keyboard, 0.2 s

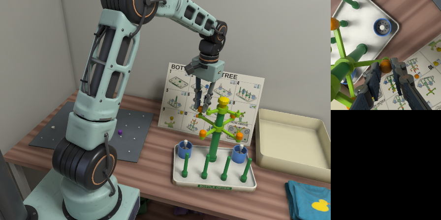R 162 519 793, 1 100 0, -77 0 64, 22. Base. Camera 747, 3 57 82, 100 -5 0

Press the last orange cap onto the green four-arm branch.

> f8 x22
